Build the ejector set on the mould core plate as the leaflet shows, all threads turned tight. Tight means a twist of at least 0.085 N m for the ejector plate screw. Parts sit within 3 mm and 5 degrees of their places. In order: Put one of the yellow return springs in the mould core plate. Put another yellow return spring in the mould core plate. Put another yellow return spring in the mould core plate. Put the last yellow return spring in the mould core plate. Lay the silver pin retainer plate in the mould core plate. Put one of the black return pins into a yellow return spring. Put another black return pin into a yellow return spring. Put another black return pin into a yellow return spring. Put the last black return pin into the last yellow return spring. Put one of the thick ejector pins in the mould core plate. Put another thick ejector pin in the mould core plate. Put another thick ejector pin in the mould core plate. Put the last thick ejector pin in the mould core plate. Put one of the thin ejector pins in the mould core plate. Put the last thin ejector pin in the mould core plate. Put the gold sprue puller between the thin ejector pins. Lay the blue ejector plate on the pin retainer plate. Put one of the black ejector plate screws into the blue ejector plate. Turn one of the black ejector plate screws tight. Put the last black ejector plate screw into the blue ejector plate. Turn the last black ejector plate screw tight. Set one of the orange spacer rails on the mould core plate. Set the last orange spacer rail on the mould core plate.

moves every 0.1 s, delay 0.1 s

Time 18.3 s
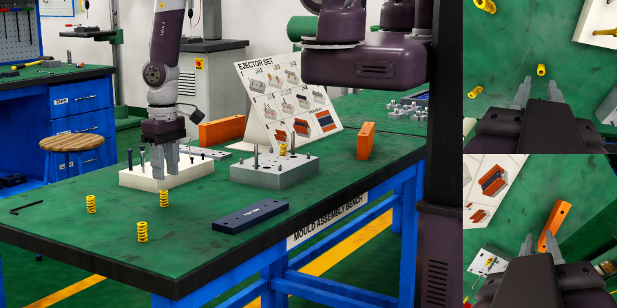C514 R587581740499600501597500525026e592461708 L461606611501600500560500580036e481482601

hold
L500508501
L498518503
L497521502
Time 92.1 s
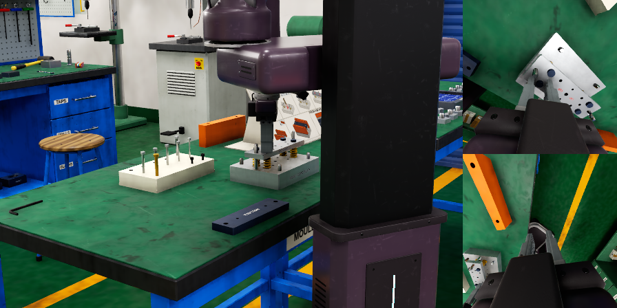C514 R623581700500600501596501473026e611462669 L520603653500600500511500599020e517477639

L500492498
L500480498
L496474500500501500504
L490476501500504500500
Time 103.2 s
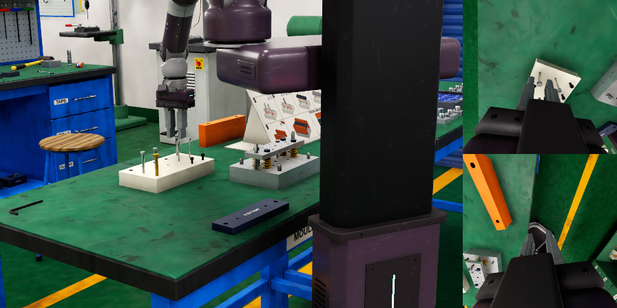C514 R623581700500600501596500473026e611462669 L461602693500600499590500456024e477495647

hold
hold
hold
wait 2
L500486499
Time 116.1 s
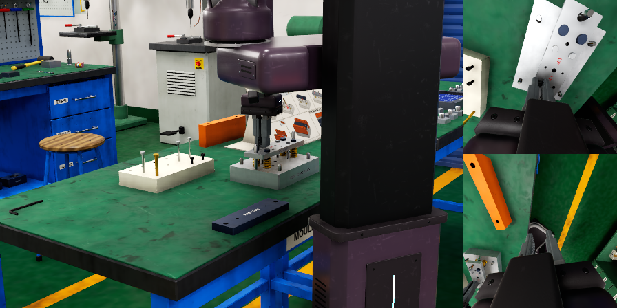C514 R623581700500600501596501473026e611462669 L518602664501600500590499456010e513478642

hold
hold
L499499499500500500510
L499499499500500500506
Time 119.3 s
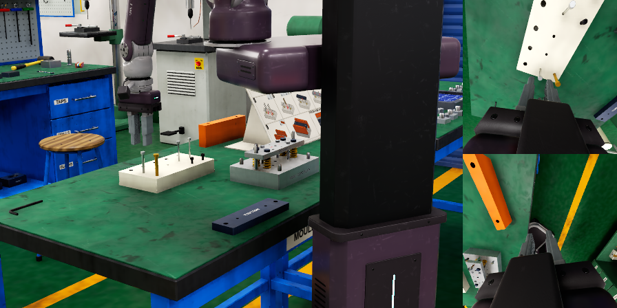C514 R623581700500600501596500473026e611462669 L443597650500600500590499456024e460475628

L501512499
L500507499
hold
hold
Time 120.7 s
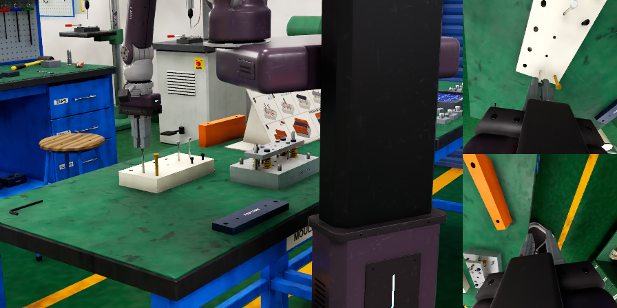C514 R623581700500600501596500473026e611462669 L443596651500600500590500456010e460475628

L516465500
L528477502
L541488504
L549494505
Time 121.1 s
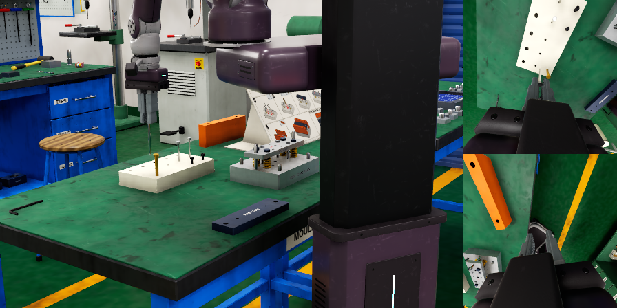C514 R623581700500600501596500473026e611462669 L450582651500600500590500456010e467462625

L553496505
L554496505
L554497504
L554497504
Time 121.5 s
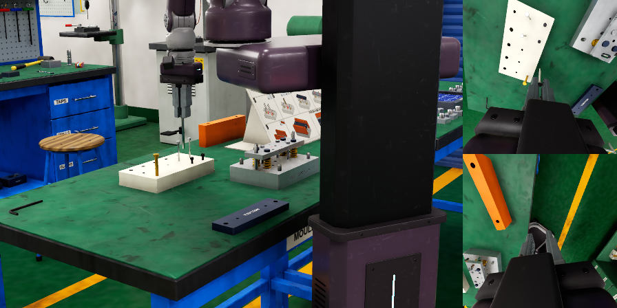C514 R623581700500600501596500473026e611462669 L471580654499600499590501456010e481458628

L553497504
L553497504
L554497505
L554496505
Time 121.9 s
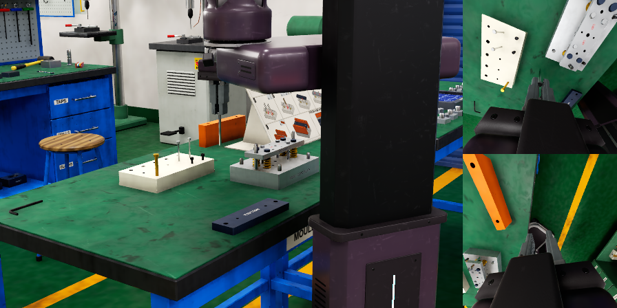C514 R623581700500600501596500473026e611462669 L494579656499600499590501456010e497456630

L553496504
L550497503
L540498502
L529498502
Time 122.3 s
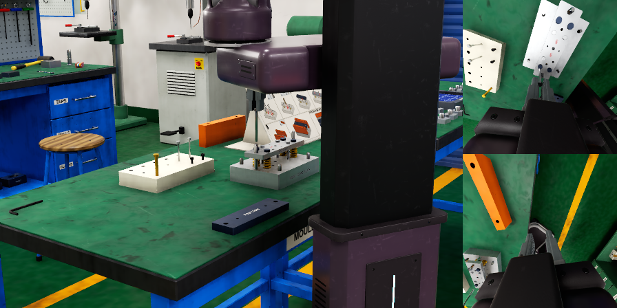C514 R623581700500600501596500473026e611462669 L516577659499600499590501456010e512456630

L515498501
L505499499
hold
hold
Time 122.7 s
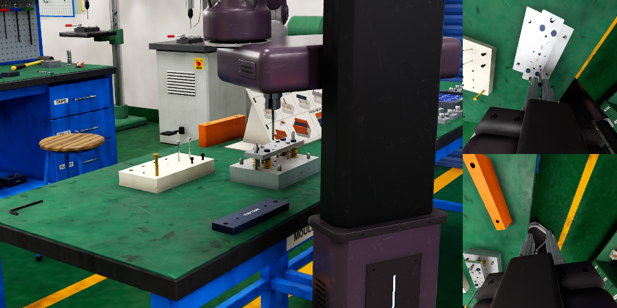C514 R623581700500600501596500473026e611462669 L524577659500600499590500456010e516457630

L499509498
L500518498501500501500
L500516499
L499510498
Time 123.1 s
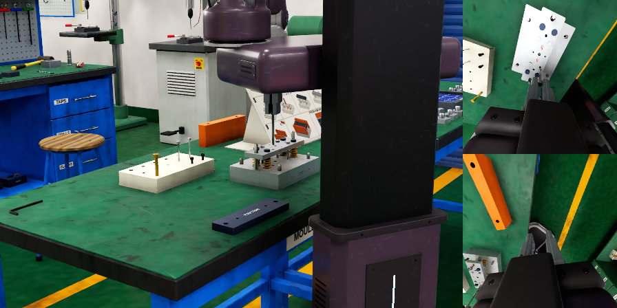C514 R623581700500600501596500473026e611462669 L524581659499600499590501456010e517460632

L499511498
L499515498
L500518499
L500518499
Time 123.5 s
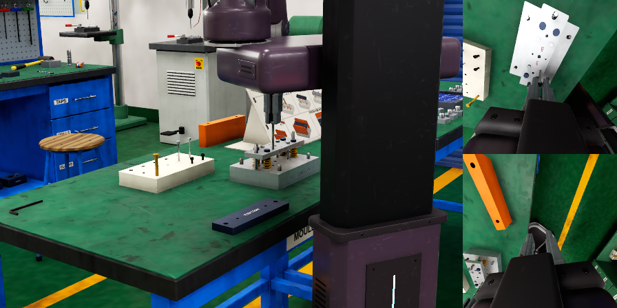C514 R623581700500600501596500473026e611462669 L524587659499600500590501456010e518465634

L500514499
L500511499
L499515499
L499521498
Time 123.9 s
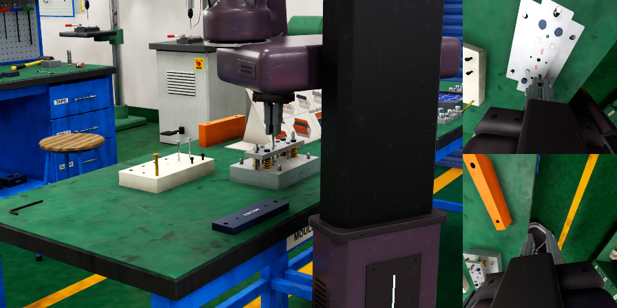C514 R623581700500600501596500473026e611462669 L524594659499600500590501456010e519470637

L499519499
L499513499
L499506499
hold
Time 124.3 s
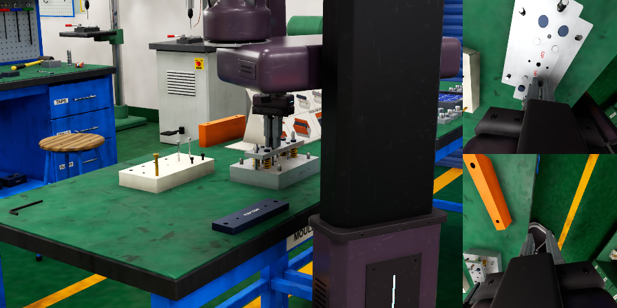C514 R623581700500600501596500473026e611462669 L524602659499600500590501456010e519478640

hold
hold
L500500499
L500500499500500500510
L499499499500500500506
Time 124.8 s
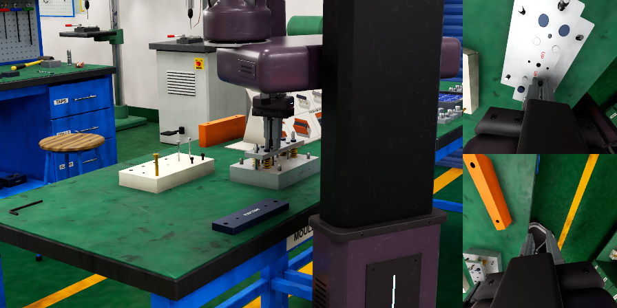C514 R623581700500600501596500473026e611462669 L524603659499600500590501456010e519478640

hold
hold
L500493499
L499482499
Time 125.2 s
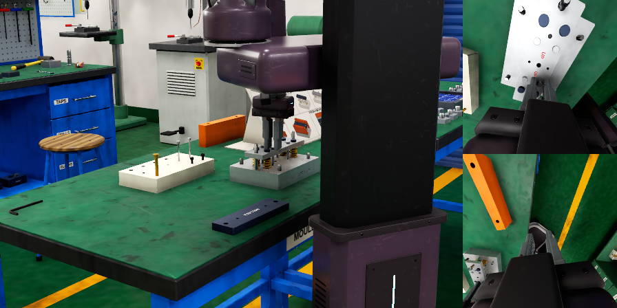C514 R623581700500600501596500473026e611462669 L524603659499600500590501456016e519478640

L493478501500500500506
L483485507
L470493513
L457497520
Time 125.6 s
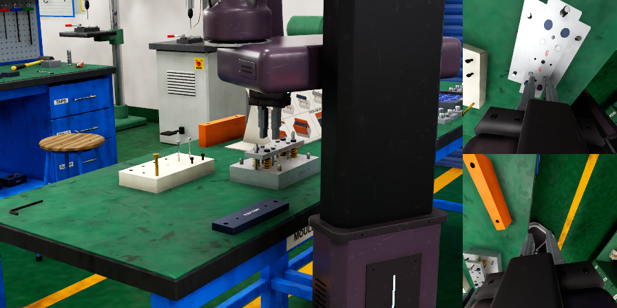C514 R623581700500600501596501473026e611462669 L521596661499600500590501456022e516472639

L451499523500500500500
L449499525
L448499524
L449499524
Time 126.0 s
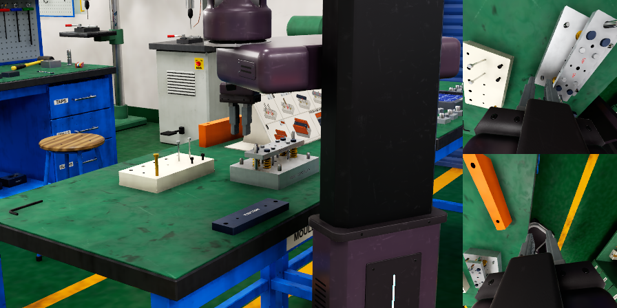C514 R623581700500600501596500473026e611462669 L502595671500600499590500456022e501474642

L449499524
L449499524500500500500
L454499522
L465499516
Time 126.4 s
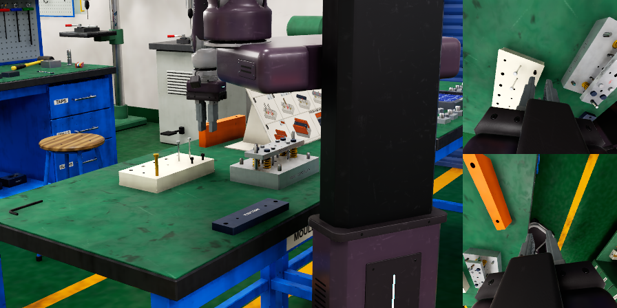C514 R623581700500600501596501473026e611462669 L480595682501600499590499456022e487479644

L478499509
L491499504
hold
hold
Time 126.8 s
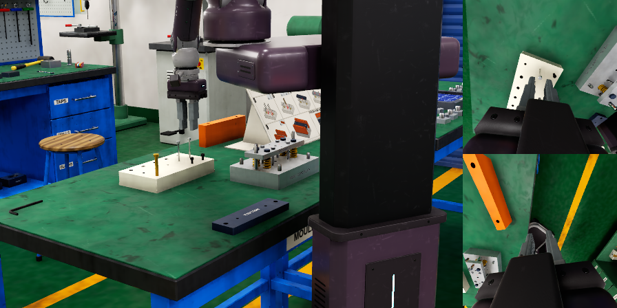C514 R623581700500600501596500473026e611462669 L470595687501600499590499456022e481483645

hold
L499507498
L500515498
L500516498
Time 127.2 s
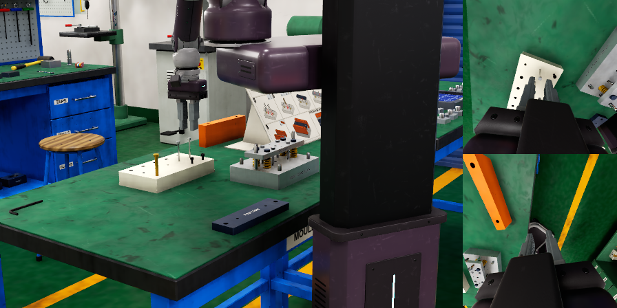C514 R623581700500600501596501473026e611462669 L470596687500600499590499456022e481484645

L500513499
L500507498
hold
hold
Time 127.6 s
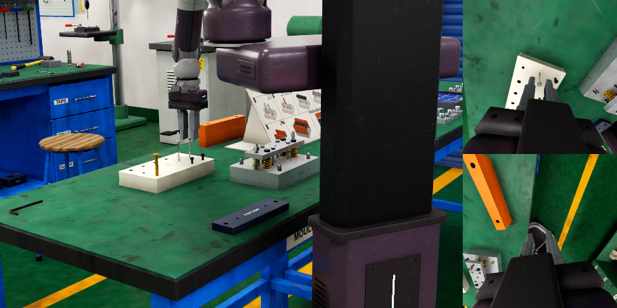C514 R623581700500600501596500473026e611462669 L470602687500600499590499456022e481489646

L499499499500500500478
hold
hold
hold
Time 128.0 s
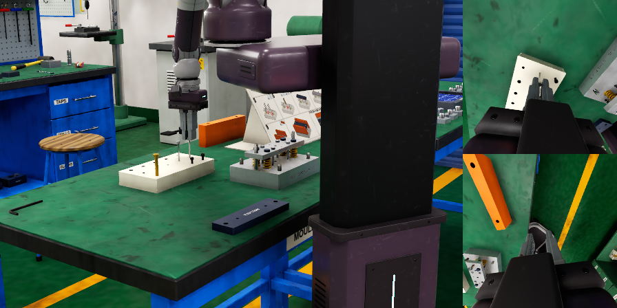C514 R623581700500600501596500473026e611462669 L470602687500600499590499456008e481489646

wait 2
L500487498
L500475498
L501470498
L503472497500500500500
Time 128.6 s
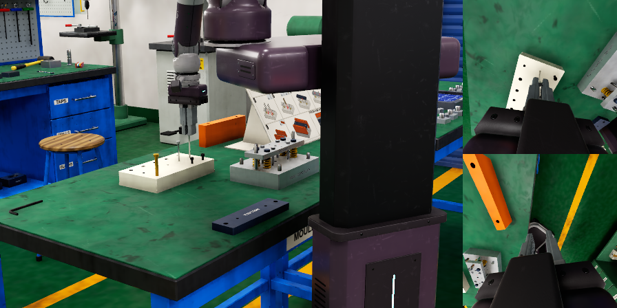C514 R623581700500600501596500473026e611462669 L470597687500600500590500456008e481484645

L513479495
L525487492
L536491489
L544491486
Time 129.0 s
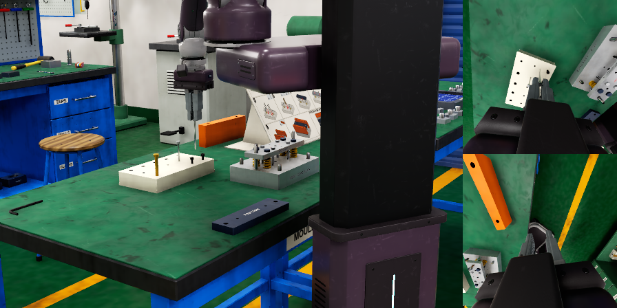C514 R623581700500600501596500473026e611462669 L476588685500600500590500456008e486475643

L548489485
L548489485
L548490485
L548490485
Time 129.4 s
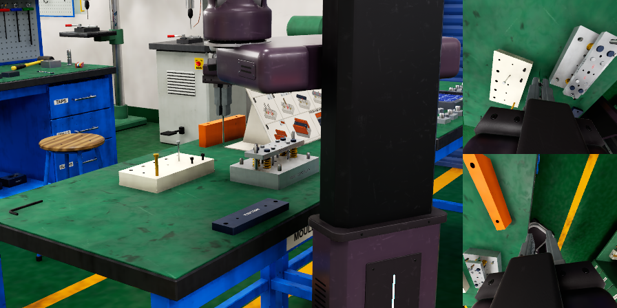C514 R623581700500600501596500473026e611462669 L496584679499600500590501456008e498468641

L547490486
L545491486
L536492488
L525494491
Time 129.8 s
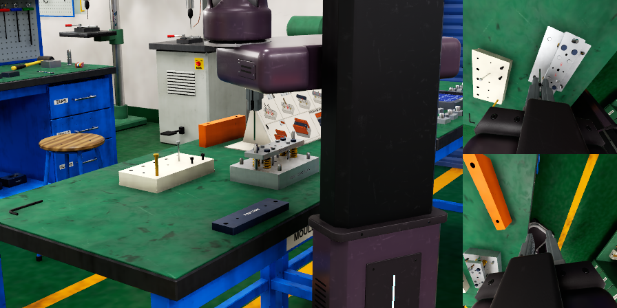C514 R623581700500600501596500473026e611462669 L516580674499600500590501456008e511463637

L513497495
hold
hold
hold
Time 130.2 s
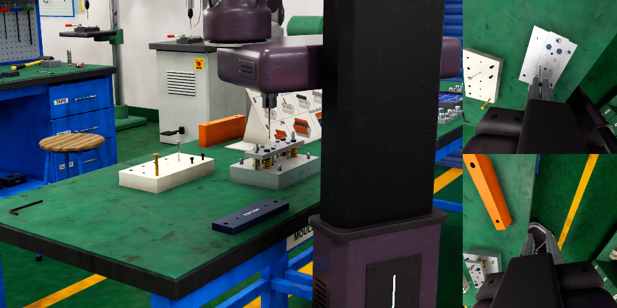C514 R623581700500600501596500473026e611462669 L523579671500600500590500456008e515462635

L499506499
L500512498
L500510499501500499500
L499505499
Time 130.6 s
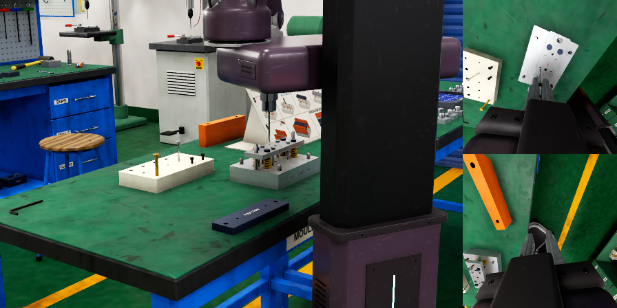C514 R623581700500600501596501473026e611462669 L523581671500600499590500456008e515464637

L499503499
L499503498
hold
hold
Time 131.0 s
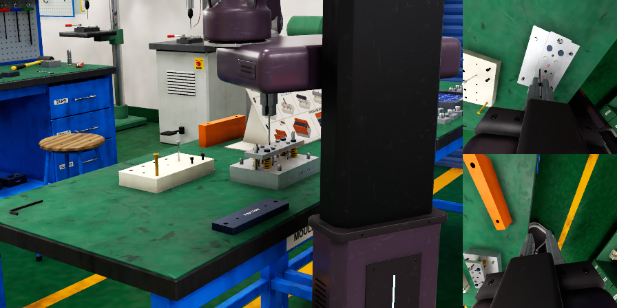C514 R623581700500600501596500473026e611462669 L523584671501600500590499456008e515466637

L500499499
hold
L500500499
L499507499
L499515499
L499520499
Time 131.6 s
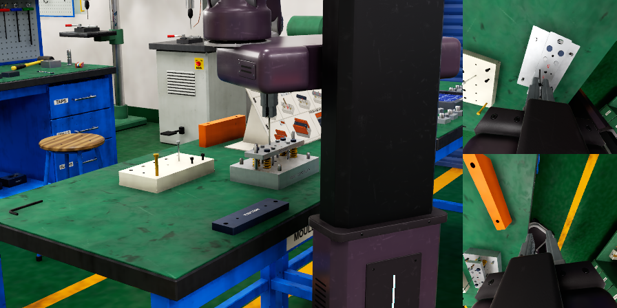C514 R623581700500600501596501473026e611462669 L523585672500600500590500456008e515467638

L500519499
L500512499
L500506499
L499503498
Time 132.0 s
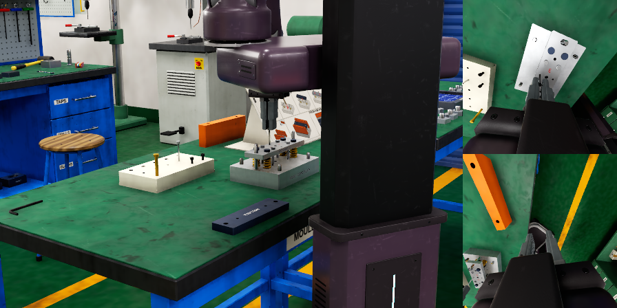C514 R623581700500600501596500473026e611462669 L523593672500600500590500456008e516473641

L499503498
hold
hold
hold
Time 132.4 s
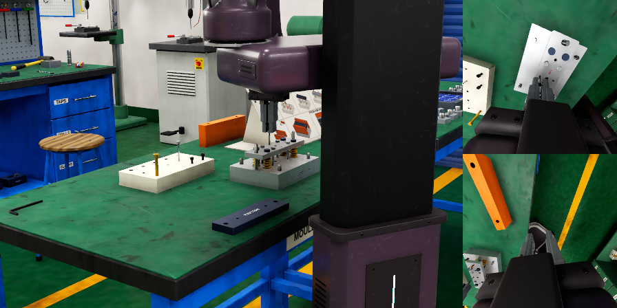C514 R623581700500600501596501473026e611462669 L523594672501600500590500456008e516474641

hold
L500509498
L500519498
L499520499
L499514499
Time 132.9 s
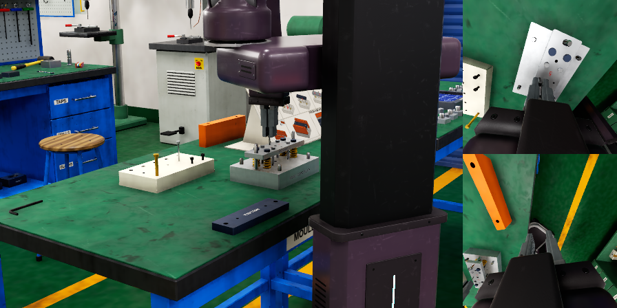C514 R623581700500600501596501473026e611462669 L523599671500600500590500456008e516478642

L499507499
hold
hold
L499499499500500500510
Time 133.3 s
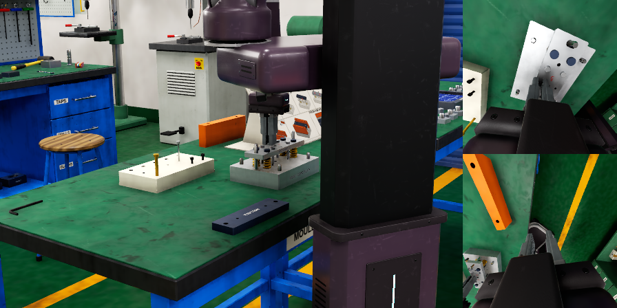C514 R623581700500600501596501473026e611462669 L523603672501600500590500456008e516481643

L500499499500500500506
L500499499
hold
L499493498
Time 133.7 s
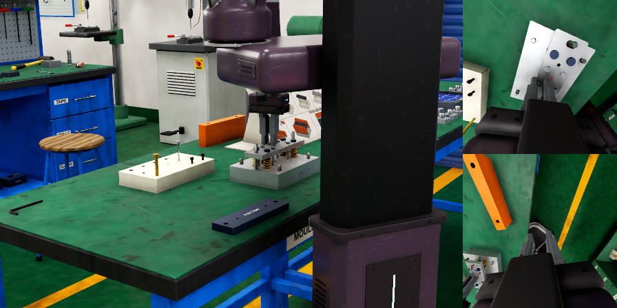C514 R623581700500600501596500473026e611462669 L523603672501600500590499456014e516481643

L499482498
L492479499500500500508
L481484501
L468492502
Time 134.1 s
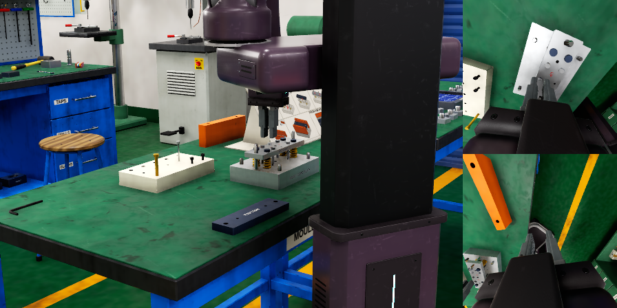C514 R623581700500600501596501473026e611462669 L522597672501600500590500456021e515476642

L455497503
L446499504
L444500505500500501500
L444499504
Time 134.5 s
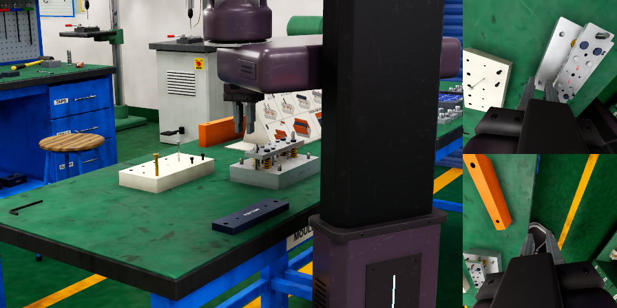C514 R623581700500600501596501473026e611462669 L504595673501600500590499456022e502475642

L444499504
L444500504
L444500504
L451499503
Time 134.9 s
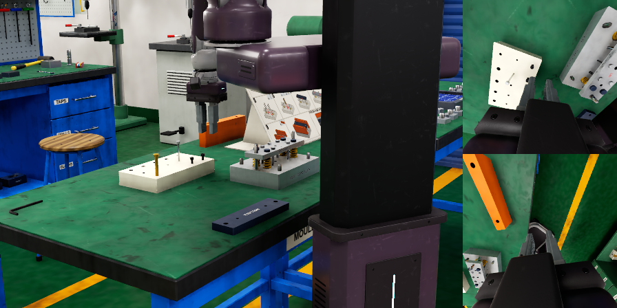C514 R623581700500600501596501473026e611462669 L480595676501600500590499456022e487477642

L462499502
L476499501
hold
L498499499
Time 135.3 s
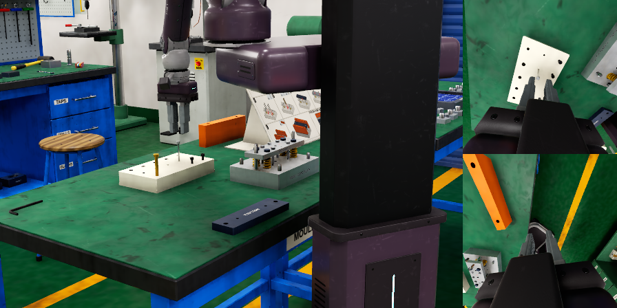C514 R623581700500600501596500473026e611462669 L464595677501600500590499456022e477479641

hold
hold
L500507499
L500515499
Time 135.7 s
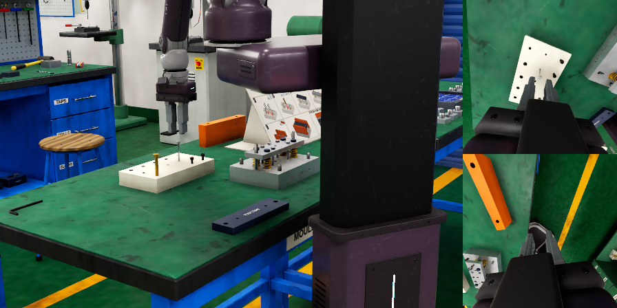C514 R623581700500600501596501473026e611462669 L463595677500600500590500456022e476479641

L499516499
L499512499500500501500
L500507499
hold
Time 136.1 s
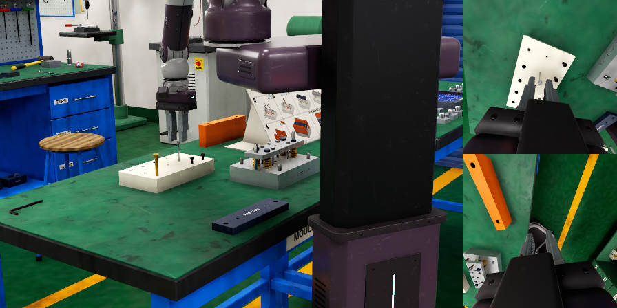C514 R623581700500600501596500473026e611462669 L463601678500600499590500456022e476485642

hold
L500499499500500500478
hold
L499499499
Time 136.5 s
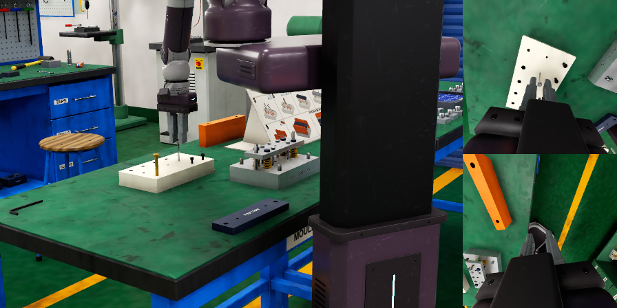C514 R623581700500600501596501473026e611462669 L463602678500600500590500456008e476485643

hold
hold
hold
L500486498
L500473498
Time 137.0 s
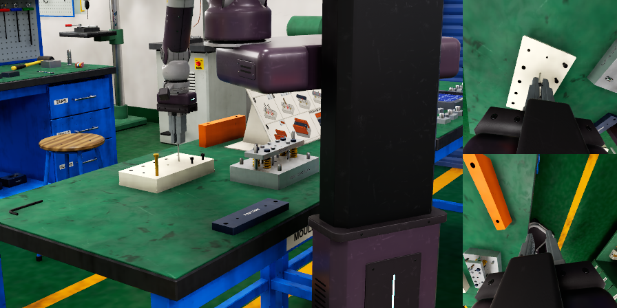C514 R623581700500600501596500473026e611462669 L463601678500600499590500456008e476485643

L500464499
L503463498
L512473496
L523485495
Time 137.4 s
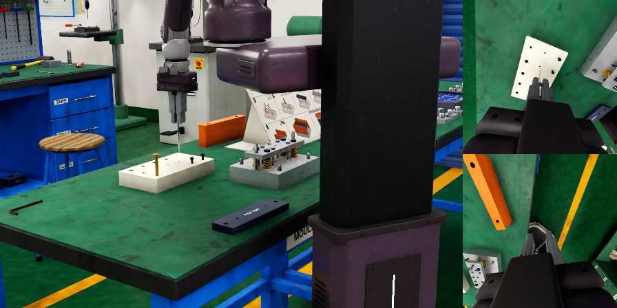C514 R623581700500600501596500473026e611462669 L464587677499600500590501456008e478474639

L536492493
L546494492
L551494490500500499500
L552494489
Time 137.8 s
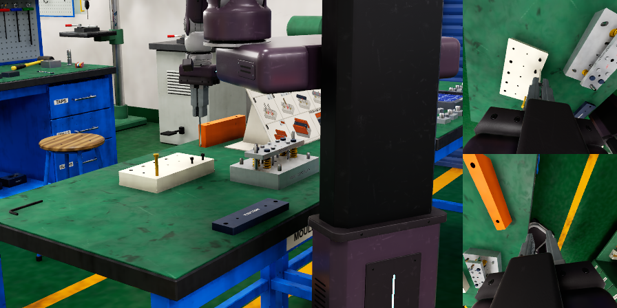C514 R623581700500600501596500473026e611462669 L481584675499600500590501456008e487468638

L552494490
L552494490
L552494490
L552494490
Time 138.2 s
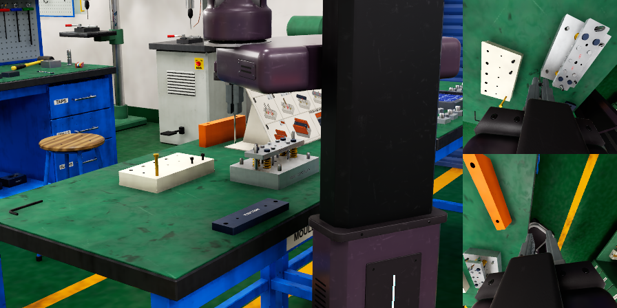C514 R623581700500600501596500473026e611462669 L503581671499600500590501456008e501463637

L551494490
L549494490
L540495492
L528497495
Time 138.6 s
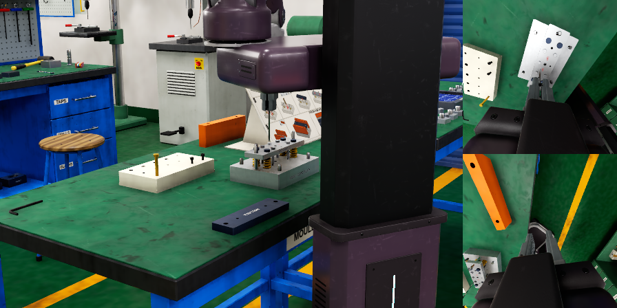C514 R623581700500600501596500473026e611462669 L525579667498600500590501456008e515461634

L514498497
hold
L499499499500500499500
L499499499
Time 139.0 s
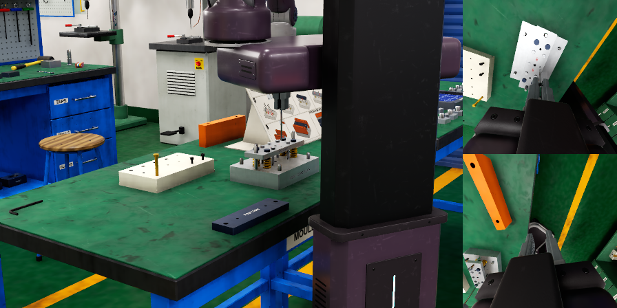C514 R623581700500600501596500473026e611462669 L530579666499600499590500456008e520461633

hold
L500500498
L500506498
L499512499501500500500
